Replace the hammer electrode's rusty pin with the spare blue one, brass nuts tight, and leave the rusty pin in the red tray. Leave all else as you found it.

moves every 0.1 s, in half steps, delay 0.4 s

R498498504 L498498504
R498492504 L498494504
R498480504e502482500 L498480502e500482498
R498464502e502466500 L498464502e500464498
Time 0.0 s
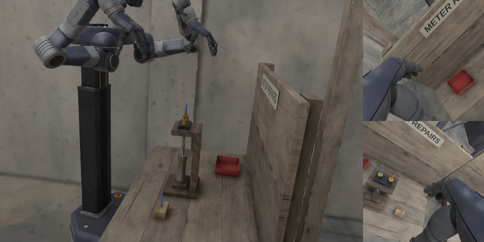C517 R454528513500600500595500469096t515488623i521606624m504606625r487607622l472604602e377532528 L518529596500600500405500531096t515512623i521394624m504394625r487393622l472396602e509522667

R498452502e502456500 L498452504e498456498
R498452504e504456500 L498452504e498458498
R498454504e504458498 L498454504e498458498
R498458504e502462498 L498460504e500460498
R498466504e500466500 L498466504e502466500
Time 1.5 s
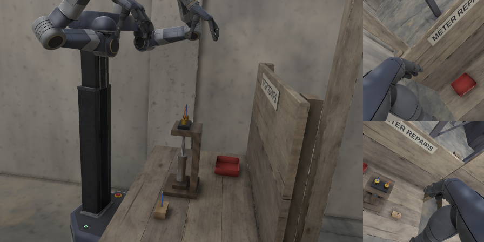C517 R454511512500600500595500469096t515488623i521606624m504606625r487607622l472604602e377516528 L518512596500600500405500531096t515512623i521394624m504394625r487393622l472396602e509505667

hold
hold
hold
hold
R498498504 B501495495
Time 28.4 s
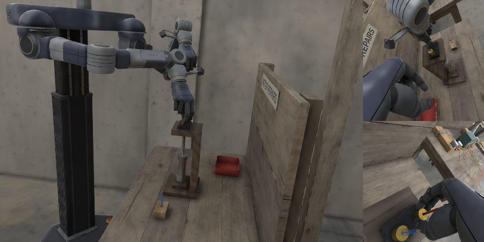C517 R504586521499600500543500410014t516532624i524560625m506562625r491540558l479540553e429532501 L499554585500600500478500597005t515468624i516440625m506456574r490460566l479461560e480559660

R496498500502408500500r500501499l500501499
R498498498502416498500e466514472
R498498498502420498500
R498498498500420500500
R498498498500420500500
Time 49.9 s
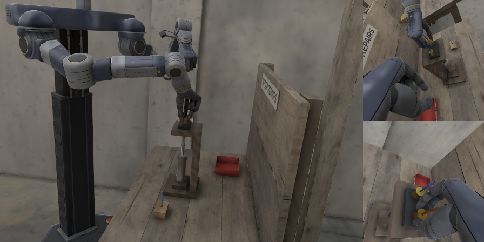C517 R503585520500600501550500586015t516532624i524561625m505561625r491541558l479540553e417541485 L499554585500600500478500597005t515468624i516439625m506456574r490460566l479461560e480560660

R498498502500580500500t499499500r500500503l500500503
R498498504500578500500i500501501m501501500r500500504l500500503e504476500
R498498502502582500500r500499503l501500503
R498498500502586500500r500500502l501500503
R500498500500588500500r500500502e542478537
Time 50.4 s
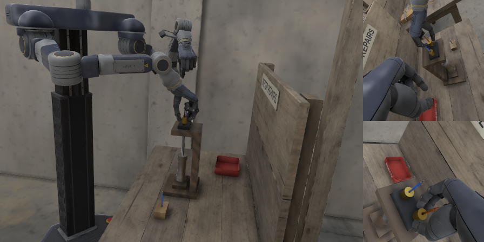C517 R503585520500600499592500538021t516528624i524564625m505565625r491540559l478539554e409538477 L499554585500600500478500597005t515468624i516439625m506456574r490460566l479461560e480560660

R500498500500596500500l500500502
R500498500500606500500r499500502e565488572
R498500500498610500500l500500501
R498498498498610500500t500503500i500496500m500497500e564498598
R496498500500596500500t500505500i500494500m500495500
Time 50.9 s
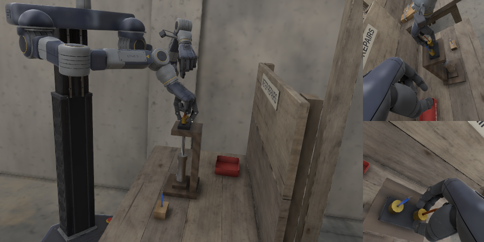C517 R503584521500600500592501461023t515528624i524566626m506566625r491540564l479539558e414532481 L499554585500600500478500597005t515468624i516439625m506456574r490460566l479461560e480560660

R496498500500574500500i500494500m500495500
R494500500500520502500t500505500m500498500
R494500500500460502500t500505499i499498499m500497499e484494463
R496500498500420500500t501511497i499495498m499494497r500501498l500500498
R494500498500400500500t501513495i499494497m499492496r500500497l501500497e448498411
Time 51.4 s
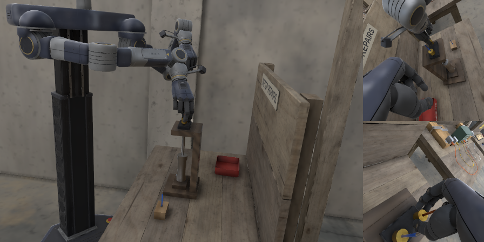C517 R504584520501600500521500402017t515530625i524561626m507563626r490540565l479539560e430531503 L499554585500600500478500597005t515468624i516439625m506456574r490460566l479461560e480560660

R494500500500392500500t500514495i499493498m499492497
R494500500500390500500t498514495m500493497r500500497l501501497e435504418
R494498498502396500500r500500497
R496498498502406500500i499495498l500500498e449506451
R498498496502414498500t497512496m500492497r500501497l500500498
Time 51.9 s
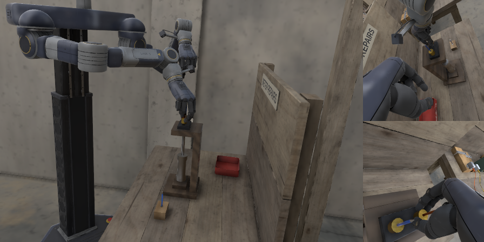C517 R503585521500600500569500428012t518533624i524558625m506562625r490540563l479539557e424530493 L499554585500600500478500597005t515468624i516439625m506456574r490460566l479461560e480559660

R496498496500418498500
R496498496500420498500t497513495r500501497l500501498
R498498496502420500500e502530506
R498498496502418500500
R500498496500418498500t496512496r500501499l500501498
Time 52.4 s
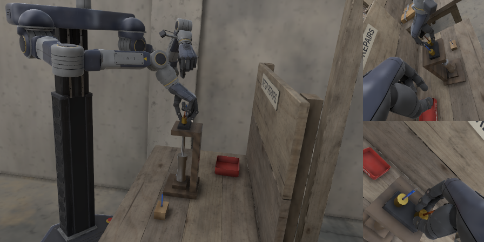C517 R503585521499600500600501510010t518534624i524557625m506562625r490540559l479540554e410532477 L499554585500600500478500597005t515468624i516439625m506456574r490460566l479461560e480559660

R500498496500422498500
R498500498502430500500
R500500498502456500500i499496498r500501499
R500500500
hold
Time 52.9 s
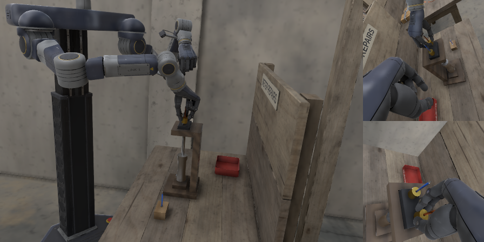C517 R502584520500600499566501575011t517534623i524557624m506562625r490541557l478541551e412540480 L499554585500600500478500597005t515468624i516439625m506456574r490460566l479461560e480560660

R500500500500500500500
R500500500
Rt497510497i499498500m500493497
Rt499504499i500499500m500497499
Rt500499500i500501500m500501500
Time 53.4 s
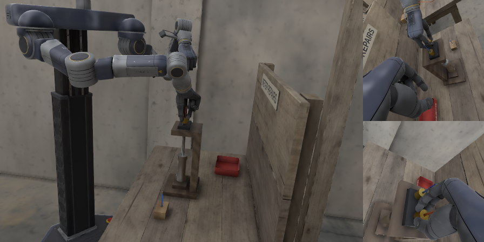C517 R502585520500600500543500590011t516534624i523557624m506562625r490542556l478542551e418540486 L499554585500600500478500597005t515468624i516439625m506456574r490460566l479461560e480560660

Rt500498500i500502500m500502500
Rt500497500i500503500m500503500
hold
Rm500501500
Ri500501500
hold
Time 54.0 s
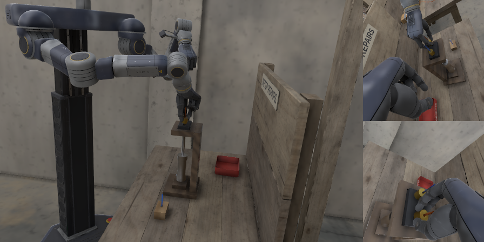C517 R502585520500600500543500590014t516532624i524558624m506564625r490542556l478542551e419540487 L499554585500600500478500597005t515468624i516439625m506456574r490460566l479461560e480560660

hold
Ri500500499
hold
R498498500502500502500i500499499
R500498498507500510500
R502500498507500514500
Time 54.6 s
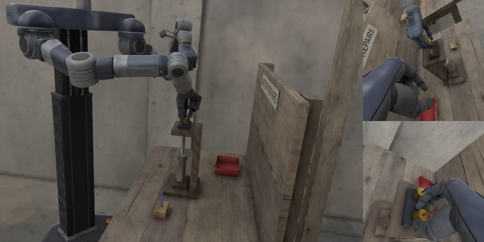C517 R503585520500600500543500590019t516529624i524561624m506566625r490542556l478542551e419540487 L499554585500600500478500597005t515468624i516439625m506456574r490460566l479461560e480560660

R500500500505500510500i499499500
hold
R496498500
Rt499499500i500505501m501495500r500498510l501497509
hold
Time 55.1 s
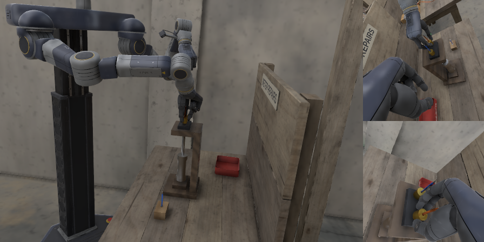C517 R503585520494600503543500590019t516529624i524561624m506566625r490542556l478542551e422539490 L499554585500600500478500597005t515468624i516439625m506456574r490460566l479461560e480560660

Rm500495500
Rt500504499i500500501m500499499
Rt500511498i500496500m500497498r500500498l500501498
Rt500511497i500495499m500497498r500500497l501500497
Rt500506499i500497499l501500497
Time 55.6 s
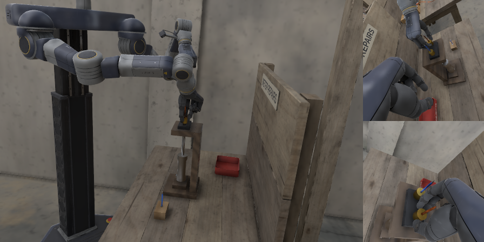C517 R503585520492600504544499590020t516529624i523564624m507562625r490540563l479539557e422538491 L499554585500600500478500597005t515468624i516439625m506456574r490460566l479461560e480560660

Rt500505499m499495498r500500497l501501497
R496498502498500496500t500507499i499497500m499494498r500500497l501500497
R494498502493500490500t500510498l500500498e483498479
R490498503493500486500t500510497i500497499r500500497l500500498
R492498501495500490500t500512497i500496499m500493498l500501498
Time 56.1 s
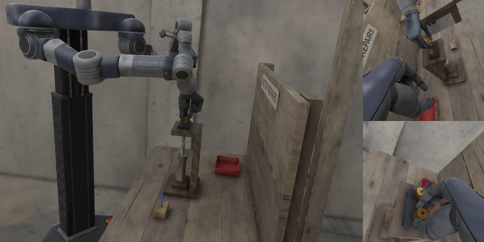C517 R503585520492600504544500590015t516532624i524563625m507562625r490540563l479539557e422538491 L499554585500600500478500597005t515468624i516439625m506456574r490460566l479461560e480560660

Rr500501497
Ri499495499l500501499
Rm500492497l500501499
Rt500512496r499501499
R496496500
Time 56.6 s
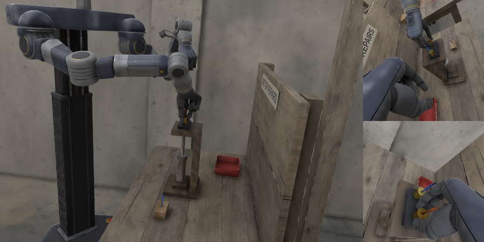C517 R503585520500600500543500590015t516532624i524562625m506561625r491540559l479540553e419539486 L499554585500600500478500597005t515468624i516439625m506456574r490460566l479461560e480560660

R496494500t500513496m500493497r499501499l500501499
R496492500
R496492500
hold
hold
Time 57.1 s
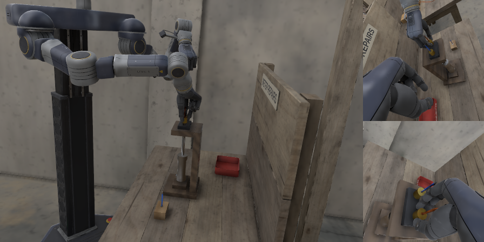C517 R503585520500600500543500590014t516532624i523561625m506560625r490542557l479541551e419539487 L499554585500600500478500597005t515468624i516439625m506456574r490460566l479461560e480560660

R498492500
R498484500t499513496r500501500
R496474500t499514496m500492497
R496464500 L496498498
R496452500i499495498m500492496 L497500490
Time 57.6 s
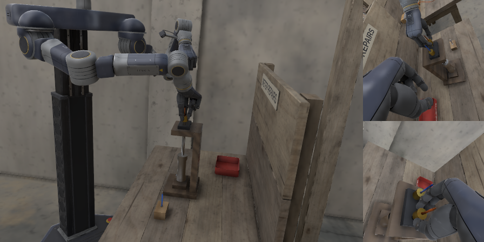C517 R503583520500600500543500590014t516532624i523562625m506561625r490542556l478542551e419538486 L499554585500600500478500597005t515468624i516439625m506456574r490460566l479461560e480560660

R496444500t500515495m499491496 L498502476
R496444500 L499506454
R498446498e506466506 L500508432
R497450488500504500500i500494498 L501512414
R499458478500510500500 L502514404e559478444
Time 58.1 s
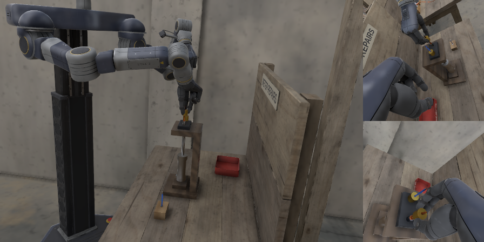C517 R503576520500600500544500590014t515532624i523561625m507561626r490543556l478542551e419535486 L499554584500600500477500597005t515468624i516439625m506456574r490460566l479461560e481560659

R500472462500518500500 L501514398e558478438
R503480448500524500500 L501512398e554480430
R504490434500528500500 L501514398e547482425
R503496428500532498500 L501514398
R503498426500534498500 L501514398
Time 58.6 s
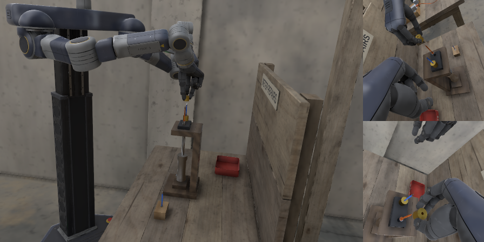C517 R503562518500600500547500588014t515532624i524561625m506561625r490543556l478542551e419527486 L500557565499600501478499597005t515468624i516439625m506456574r490460566l479461560e493555649

R503498426500534500500 L502514402498500498500
R505498426500534500500t501516495m500490496 L503514416
R505498428500534500500 L502514436
R504498438498530500500e494488496 L499510458
R501498448498526498500 L499506478e503498482
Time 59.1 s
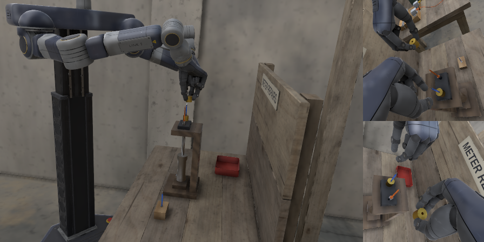C517 R505560500500600500569500572014t515532624i524561625m506561625r490543556l478542551e415526481 L502562536499600501478499598005t515468624i516439625m506456574r490460566l479461560e506550628

R500498462500518498500 L499502492e502494494
R499498478500510500500
R497498492
hold
hold
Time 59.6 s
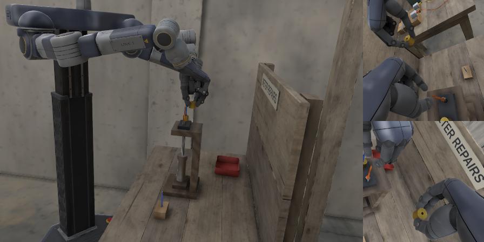C517 R508560481500600500587500549014t516532624i524561625m506561626r490543556l478542551e411523478 L503565520500600500478500598005t515468624i516439625m506456574r490460566l479461560e509549615

L496498500
hold
L494498500
R494500502
hold
hold
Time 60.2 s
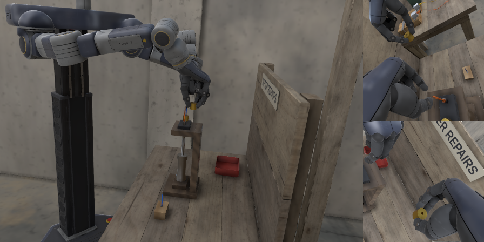C517 R508559478500600500589500545014t516532624i524561625m506561626r490543556l478542551e412523478 L503565520500600500478500597005t515468624i516439625m506456574r490460566l479461560e509549615

R496498500
hold
L498502500
L498508500
L500518502
L500526502
L498534502
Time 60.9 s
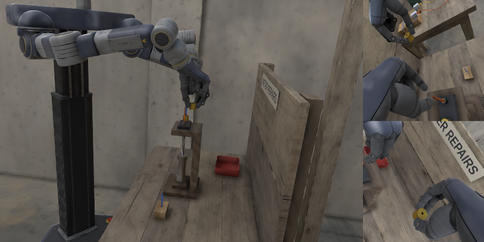C517 R508560478500600500589500545014t516532624i524561625m506561626r490543556l478542551e411523478 L503565520500600500478500598005t515468624i516439625m506456574r490460566l479461560e509549615

L498538502
L498538500
L496532500
L496522500
L496512500
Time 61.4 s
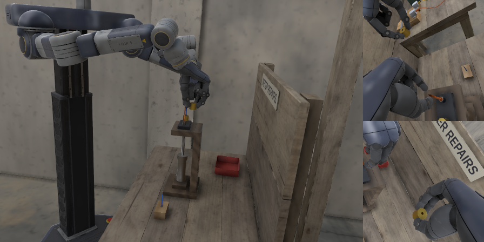C517 R508560478500600500589500545014t516532624i524561625m506561626r490543556l478542551e411523478 L503571520500600500478500598005t515468624i516439625m506456574r490460566l479461560e508553616

L498504500
hold
hold
hold
hold
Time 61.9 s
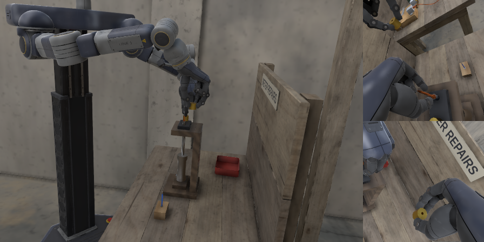C517 R508560478500600500589500545014t516532624i524561625m506561626r490543556l478542551e411523478 L503579520500600500478500598005t515468624i516439625m506456574r490460566l479461560e506558618

Lt500495500i500502501
Lt500494500i500503501
Li500504500
Lt501496499i501504499m500500499r500500499l500500499
Lt501497499i501504499m500500498r500500498l500500498
Lt500496500i500505500m500501500r500500501l501500500
Lt499500500i500501500m500500501r500500501l500500501
Lt500499499i500501499m500500499r500499500l501500500
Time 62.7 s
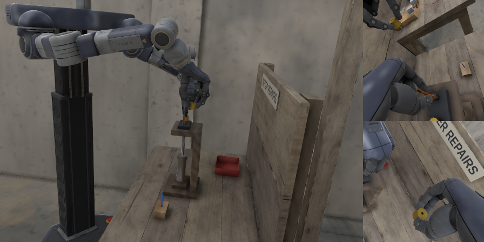C517 R508560478500600500589500545014t516532624i524561625m506561626r490543556l478542551e411523478 L503579520500600500478500598000t515463625i516442626m506456574r490460566l479461560e506558618

Lt501495499i501504499r500499498l500499498
L498494502m500500497r500500497
L496486502r500500498l500500498e506486498
L496474500
L496466500m500500499
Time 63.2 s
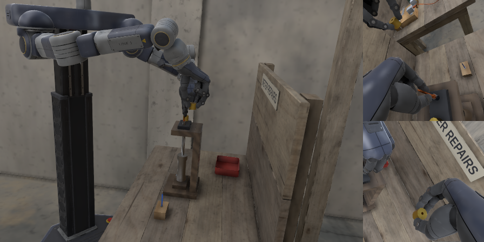C517 R508560478500600500589500545014t516532624i524561625m506561626r490543556l478542551e411523478 L503579520500600500478500598000t515462624i516445625m506456574r490460566l479461559e506558618

L498462500r500500499
L496462500
L496472500
L496482500
L498490500
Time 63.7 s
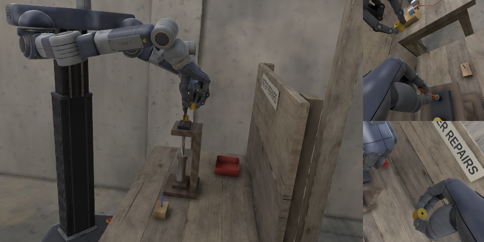C517 R508560478500600500589500545014t516532624i524561625m506561626r490543556l478542551e411523478 L503575520500600500478500597000t515460625i516445626m506456571r490459563l479461557e507554617

hold
hold
hold
hold
L505496508
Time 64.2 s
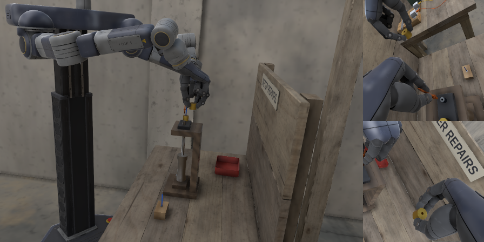C517 R508560478500600500589500545014t516532624i524561625m506561626r490543556l478542551e411523478 L503568520500600500478500597000t515460625i516445626m506456570r490460562l479461557e509551616

L513492517500500498500
L528492530500500496500e496500530
L541496543498498494500e491504543
L556506555497498492500e483514555
L562518560497498490500e476524558
L562532560497498490500e470530556
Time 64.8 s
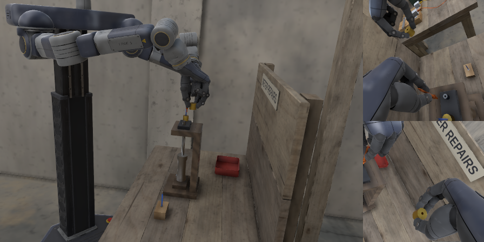C517 R508560478500600500589500545014t516532624i524561625m506561626r490543556l478542551e411523478 L506567523501600500478500598000t515460625i516445626m506456570r490460562l479461557e508551617

L558546558499498490500e465536550
L556556555499496490500e461542545
L551564551497496490500e456544539
L549568549497496490500e454544533
L547572547497498490500e453542525
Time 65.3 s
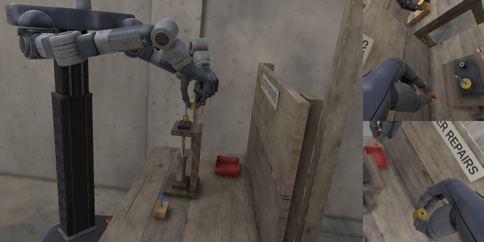C517 R508560478500600500589500545014t516532624i524561625m506561626r490543556l478542551e411523478 L523573538509600497476505597000t515460625i516445626m506456570r490460562l479461557e503556632

L547572545497498490500e455540519
L545572545497496490500e457536515
L545574547499496490500
L547574547499498490500
L547572545497498490500
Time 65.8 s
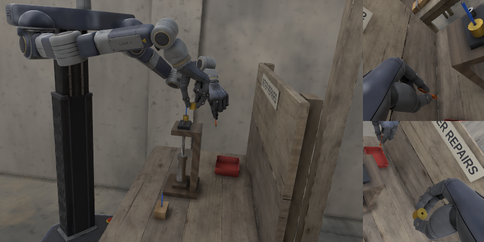C517 R508559478500600500589500545014t516532624i524561625m506561626r490543556l478542551e411523478 L538591552518598496474509596000t515460625i516445626m506456570r490460562l479461557e490568643

L545572545497496490500
L545572547497496490500
Rt502516494i498494498m500490495 L545570545497496490500e488514493
L541562539499496490500
L532550534499498492500
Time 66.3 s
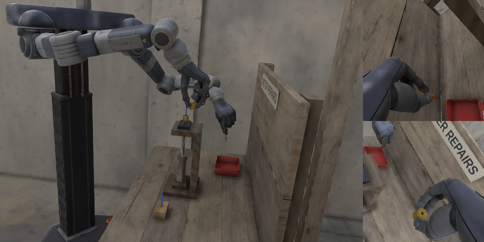C517 R508560478500600500589500545014t516532624i524561625m506561626r490543556l478542551e411523478 L552612565526596494472513595000t515460625i516445626m506456570r490460562l479461557e479577646

L521534523500498494500
L513520513
L504508506
hold
L496498500
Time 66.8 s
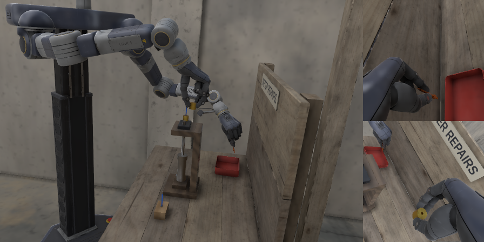C517 R508560478500600500589500545014t517532624i523562625m507560625r490543556l478542551e411523478 L563630576533594494470517594000t515460625i516445626m506456570r490460562l479461557e474582644

Rt499517495m499491496
hold
L498504500
L498514500
L496526498
L494536498
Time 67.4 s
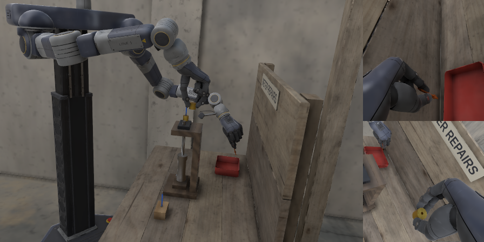C517 R508560478500600500589500545014t517532624i523562625m507560625r490543556l478542551e411523478 L565632577534594494470517594000t515460625i516445626m506456570r490460562l479461557e474582643

L496544500
L496548500
L494548498e501510484
L492542499e501508486
L488534495e497508488
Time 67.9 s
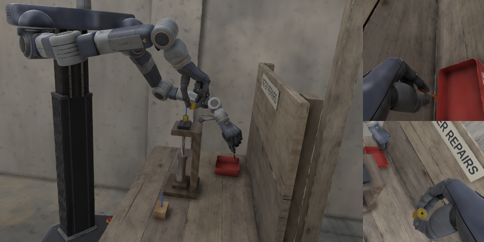C517 R508560478500600500589500545014t516532624i523562625m506560625r490543556l478542551e411523478 L564639577534594494470517594000t515460625i516445626m506456570r490460562l479461557e474584641

L486524493
L484518493
L482516493
L484514495
L488512495
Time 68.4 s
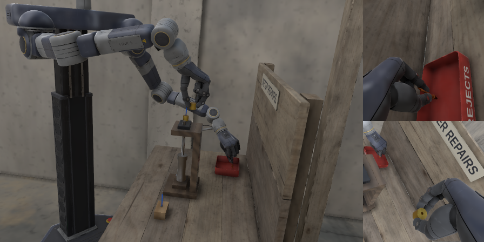C517 R508560478500600500589500545014t516532624i523562625m506560625r490543556l478542551e411523478 L563651576534594494470517594000t515460625i516445626m506456570r490460562l479461557e473587637

L490510495498500500500
Rt498517494 L492506497t500498499i500503499
Lt500499500i500501500
Lt500501500i500499500
Lt500502500i500498500
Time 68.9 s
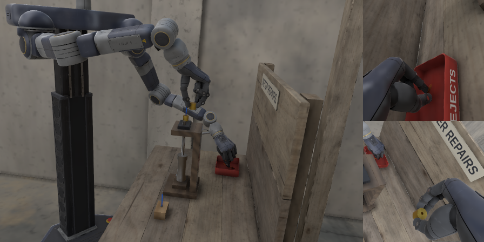C517 R508560478500600500589500545014t516532624i523562625m506560625r490543556l478542551e411523478 L559655574534594494470517594000t515460625i516445626m506456570r490460562l479461557e470589635

Lt500506500i499494500m500500501r500500501l500500501
Lt500507500i499494500m500500502r500500502l500500502
Lm500500502
Lm500500502r500500502l500500502
Lm500500502r500500502
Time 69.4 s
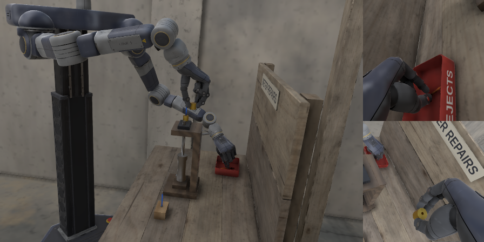C517 R508560478500600500589500545014t515532624i523562625m506561625r490543556l478542551e411523478 L559656574534594493470518594000t515461625i516444626m506456570r490460562l479461557e469590634

hold
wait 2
L498490500
Rt501517495i499495499 L496478500
L494462498
L492448493500498500500
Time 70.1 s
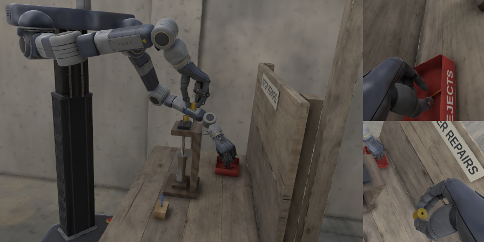C517 R508560478500600500589500545014t515532624i523562625m506561625r490543556l478542551e411523478 L559656574534594493470518594005t515468625i516438626m506456574r490460566l478461559e470590634

L485434483500496502500e501488522
L478424471500492504500
L469418460502490504500
L463416452502488504500
L459418449500486506500
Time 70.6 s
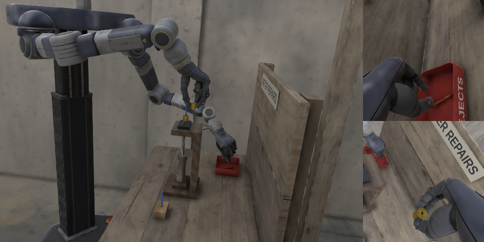C517 R508560478500600500589500545014t516533624i523562625m506561625r490543556l478542551e411523478 L558647573534594494469518593005t515468625i516438626m506456574r490460566l478461559e468589637

L459418449498486506500
L459418449500486506500
L459418449501486508500
L459416447500486506500
L459418447500486506500e554478472
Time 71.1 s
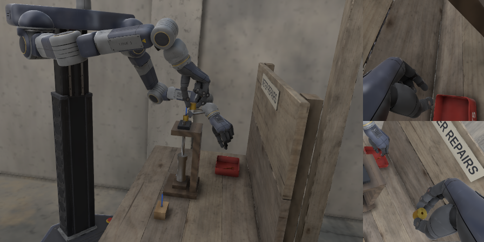C517 R508560478500600500589500545014t516533624i523562625m506561625r490543556l478542551e411523478 L549625561531595498459515590005t515468625i516438626m506456574r490460566l478461559e468588639

L459418449498486506500e562470468
L459418447498486506500
L456422443498486506500
L454428441498486506500
L448440435498486506500
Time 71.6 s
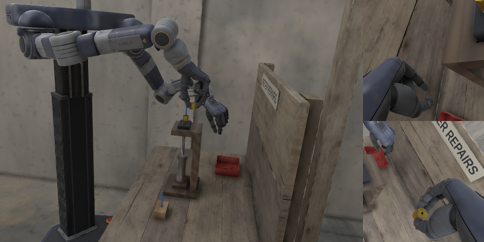C517 R508560478500600500589500545014t516533624i523562625m506561625r490543556l478542551e411523478 L538602546525597502446512584005t515468625i516438626m506456574r490460566l478461559e477586632

L445452429500486506500e549460421
L441468426500486506500e537462415
L439482422498486506500e520472411
L437496420498486506500e506480409
L437504420498486506500e496484412
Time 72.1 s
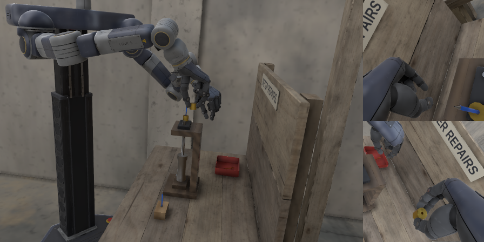C517 R508560478500600500589500545014t516533624i523562625m506561625r490543556l478542551e411523478 L526584529519598504435510575005t515468625i516438626m506456574r490460566l478461559e493577617

L439518422496486506500e487490419
L441534428496488504500e479498429
L448552437498488504500
L456566445498486506500
L463578454496486506500
